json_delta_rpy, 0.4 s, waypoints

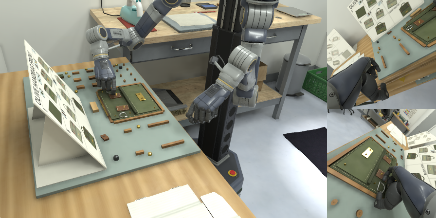R 477 -164 18, 1 0 -100, 36 93 1, 23, tips 17 21 107, 18 71 108, 6 45 63, -10 42 56, -22 41 51. L 420 274 77, 0 0 -100, -97 26 0, 23, tips 17 -21 106, 17 -73 108, 6 -44 74, -10 -40 66, -21 -39 60. Base. Camera 1077 736 640, -60 -58 -55, -72 70 4

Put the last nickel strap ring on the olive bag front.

{"right": {"position": {"x": 0.7, "y": 1.3, "z": 7.2}, "grip": 0.27, "thumb": {"thumb_x": 0.0, "thumb_y": -2.0, "thumb_z": -1.0}, "index": {"index_x": -1.5, "index_y": 5.9, "index_z": 0.0}, "middle": {"middle_x": 0.0, "middle_y": -2.2, "middle_z": 7.4}, "ring": {"ring_x": 0.0, "ring_y": -1.7, "ring_z": 5.7}, "little": {"little_x": 0.6, "little_y": -1.7, "little_z": 4.6}}, "left": {"position": {"x": 0.0, "y": 0.0, "z": -0.1}, "thumb": {"thumb_x": -0.1, "thumb_y": -0.1, "thumb_z": -0.1}, "index": {"index_x": 0.5, "index_y": 0.6, "index_z": 0.0}, "middle": {"middle_x": 0.0, "middle_y": 0.0, "middle_z": 0.1}, "ring": {"ring_x": 0.0, "ring_y": -0.1, "ring_z": 0.0}, "little": {"little_x": 0.3, "little_y": 0.1, "little_z": 0.0}}, "base": {"forward": -0.1, "left": 0.0, "turn_left": 0.0}}
